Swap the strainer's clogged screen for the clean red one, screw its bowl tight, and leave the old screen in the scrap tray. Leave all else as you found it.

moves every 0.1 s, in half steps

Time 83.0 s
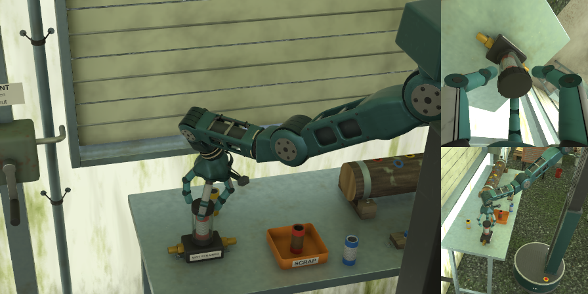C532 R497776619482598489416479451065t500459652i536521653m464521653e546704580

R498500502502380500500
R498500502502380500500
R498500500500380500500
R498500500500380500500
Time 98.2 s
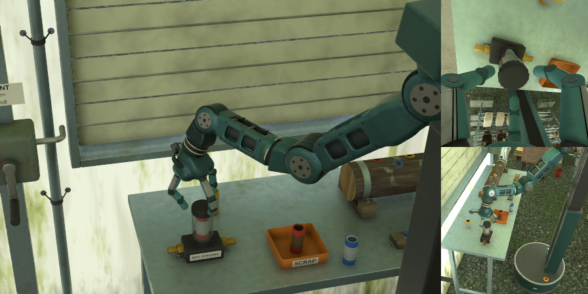C532 R497771618521598500598479499076t500452652i540523652m461522652e555712578

R509430495506500515500i506504501m493504500
R517438490512500523500
R522456486515498528500
R524472484515498530500
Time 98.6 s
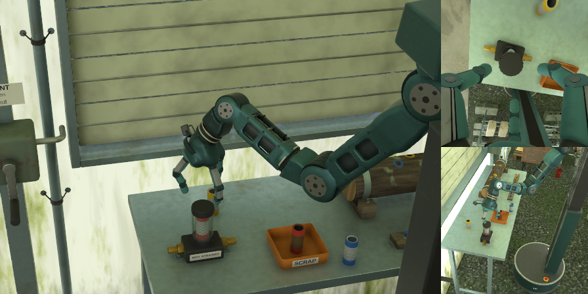C532 R499759616503600509600497499084t500449652i544525653m457525652e563720573

R522476486515498532500
R521478488516498534500
R522478486516498534500
R522478484515498532500
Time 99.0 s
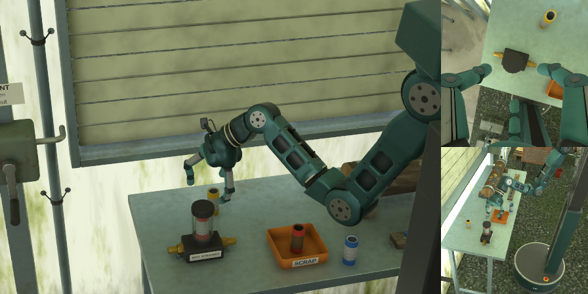C532 R503754614480596520598520502084t500449652i544525653m456525652e576729564

R520478486515498532500
R517482490513498528500
R513488491510500521500
R507494495507500511500
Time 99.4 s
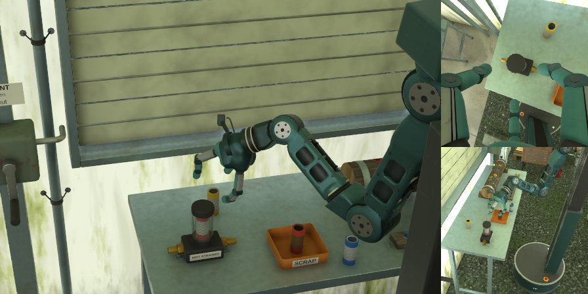C532 R506751612463589528593537504084t500449652i544525653m456525652e587734556

R502498498
hold
hold
hold
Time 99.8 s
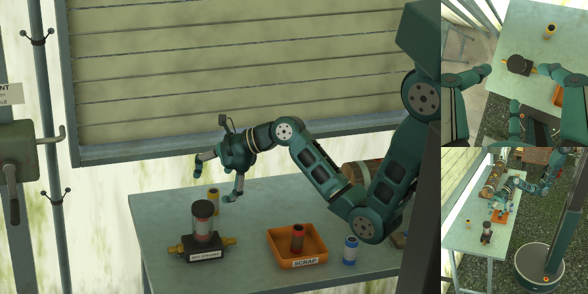C532 R506751612463588529593537505084t500449652i544525653m456525652e588734555

R500500500
hold
hold
hold
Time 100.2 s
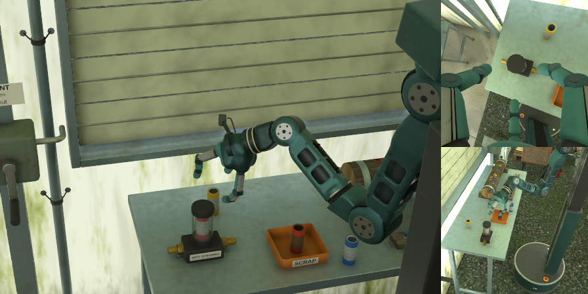C532 R506751612463588529593537505084t500449652i544525653m456525652e588734555

hold
hold
hold
hold
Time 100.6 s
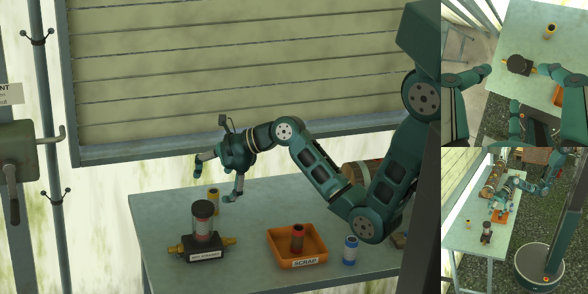C532 R506751612463588529593537505084t500449652i544525653m456525652e588734555

done
